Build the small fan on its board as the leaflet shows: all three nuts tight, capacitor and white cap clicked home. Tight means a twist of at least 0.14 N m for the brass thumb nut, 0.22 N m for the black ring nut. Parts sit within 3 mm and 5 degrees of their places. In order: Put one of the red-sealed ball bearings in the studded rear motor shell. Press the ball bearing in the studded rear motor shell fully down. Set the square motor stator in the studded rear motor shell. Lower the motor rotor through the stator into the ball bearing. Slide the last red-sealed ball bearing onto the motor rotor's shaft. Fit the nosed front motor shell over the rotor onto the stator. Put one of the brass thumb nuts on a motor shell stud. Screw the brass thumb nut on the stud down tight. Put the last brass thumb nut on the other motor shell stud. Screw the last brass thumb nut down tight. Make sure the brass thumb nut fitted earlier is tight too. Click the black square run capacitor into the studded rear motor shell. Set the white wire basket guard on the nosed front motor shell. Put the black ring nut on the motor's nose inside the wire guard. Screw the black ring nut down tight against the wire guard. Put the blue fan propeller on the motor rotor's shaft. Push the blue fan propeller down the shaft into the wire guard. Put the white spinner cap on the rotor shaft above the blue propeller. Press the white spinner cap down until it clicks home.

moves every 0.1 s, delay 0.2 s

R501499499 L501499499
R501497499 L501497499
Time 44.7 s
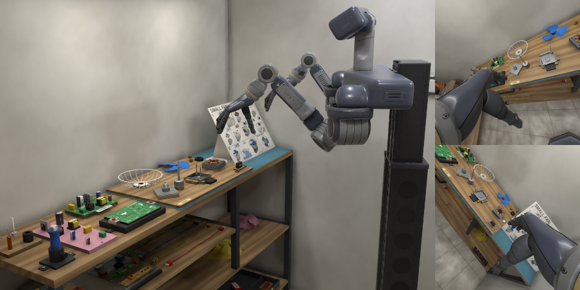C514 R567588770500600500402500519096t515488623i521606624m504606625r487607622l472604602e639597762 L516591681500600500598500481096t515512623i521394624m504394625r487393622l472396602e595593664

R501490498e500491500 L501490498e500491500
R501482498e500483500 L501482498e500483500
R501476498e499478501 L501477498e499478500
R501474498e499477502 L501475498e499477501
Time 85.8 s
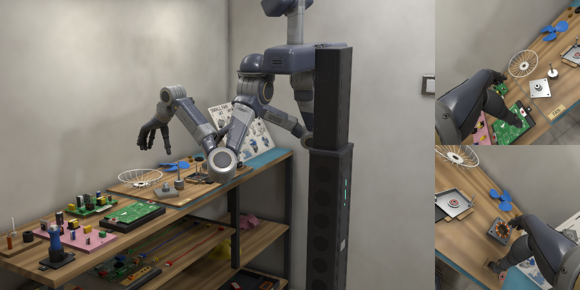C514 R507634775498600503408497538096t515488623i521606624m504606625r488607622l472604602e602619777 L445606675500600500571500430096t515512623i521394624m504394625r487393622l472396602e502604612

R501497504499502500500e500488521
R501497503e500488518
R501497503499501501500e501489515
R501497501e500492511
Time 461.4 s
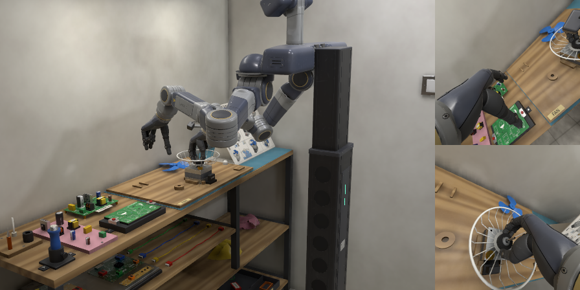C514 R478634739500600500435500576037t512521624i525572626m506574626r490541557l478540552e547609772 L445606675500600501571500429096t515512623i524394624m506394625r490460566l479461559e503569591

R502500500499448500500m500502500e532500533
R502499499500447500500t500498500r500500501
R501499499499448501500e521488531
R501499500499463501500r500500502l501500501
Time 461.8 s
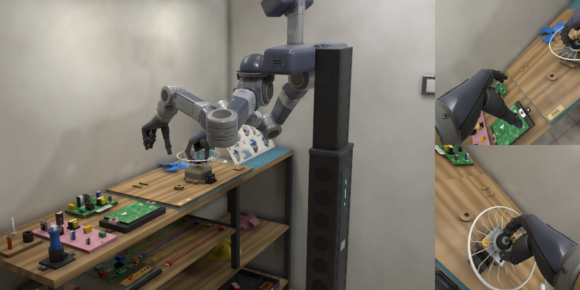C514 R478634740501600500402501520043t511518624i525576626m506576626r490541557l478540552e557610783 L446606676500600501571500429096t515512623i524394624m506394625r490460566l479461559e503569591

R502499500499484501500t501500500l501500502
Rt502500500i499500500r500500503l501499504
R502499500t503500500r500500504
Rm500499500l500499504
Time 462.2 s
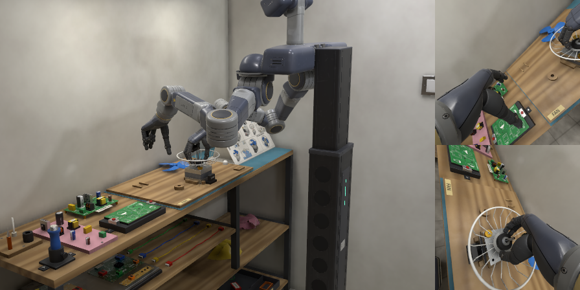C514 R478634740500600500403500477044t512518624i525576626m506577626r490541559l479540554e562606792 L445606676500600501571500429096t515512623i524394624m506394625r490460566l479461559e503569591

Rt502502500i500498500m500497500r500499505l500500504
Rt501505500i500494500m500494500
Rt501505500m500494500
Rt500505500i500497500m500499499
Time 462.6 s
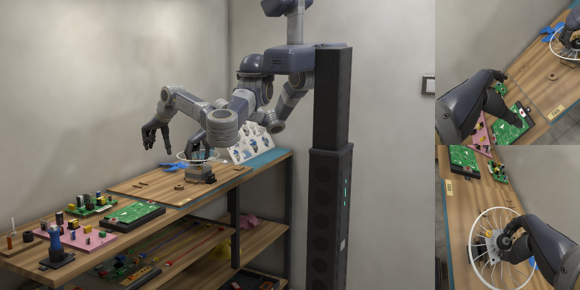C514 R478634739500600500403500477041t514519624i524575626m506575626r491540564l479539559e562606792 L445606675500600501571500429096t515512623i524394624m506394625r490460566l479461559e503569591

Rt501506499i499496499m500495498
Rt502517496i499491498m500490497r500501498l500500498
Rt503527492i498486496m500485495r500500497l501500497
R501499500500507500500t502527491i498485496m500485495
R501499500500518500500t502528491i498484496m499484495r500500497l501501497
R501499500500523500500r500500497
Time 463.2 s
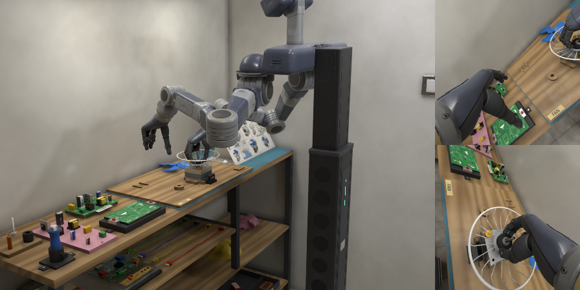C514 R478634739500600500402500481034t514523624i524571625m506572625r491540563l479539557e562606792 L445606675500600501571500429096t515512623i524394624m506394625r490460566l479461559e503569591

R501499501500524500500t507528492l500500498
R501499502501525500500t510528491r499500497l500500498
R502499503501525500500t512527492i497487497l500500498e487502488
R502499503500518500500t514526493i497488497m500485495r500501497l500501498
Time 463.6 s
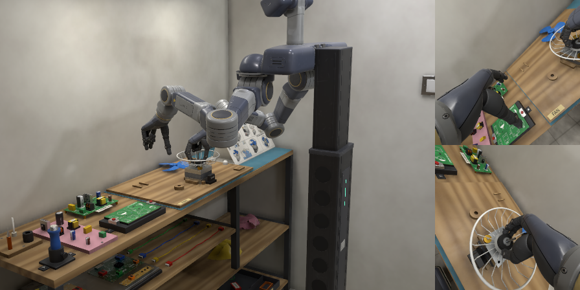C514 R478634739500600499401500511032t508523624i525570625m506572626r491540560l479540555e560609787 L445606675500600501571500429096t515512623i524394624m506394625r490460566l479461559e503569591

R502499501500508500500t515524493m500486495r500501498l500501498
Rt514523494i497488497m500489496
Rt514521494r500501499l500501499
Rt513519495i497489497m500491497
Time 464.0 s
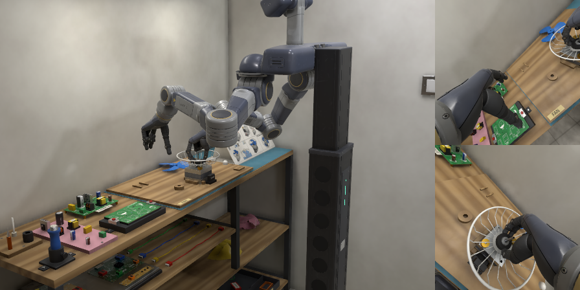C514 R478634740500600500405500531032t509524624i525570625m506570625r490541557l479541552e557610783 L445606676500600500571500429096t515512623i524394624m506394625r490460566l479461559e503569591

Rt506509499i498495499m500496499
Rt499500500i500501500m500501500r500499500l500499500
Rt500498500i500502500m500502500
Rt501497500i500503500m500502500
Rt501496500i500503500m500503500
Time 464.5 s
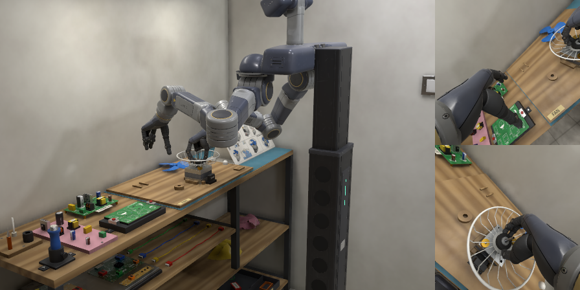C514 R478634740500600500405500532035t508522624i525572625m506572626r490541557l478541551e557610783 L445606675500600501571500429096t515512623i524394624m506394625r490460566l479461559e503569591

Rt503495500i499504500m500504500r500499502l501499503
Rt504497500i499501500r500501505
Rt505499501i499500500m500501500r500500505
R501500500500499500500l500499505
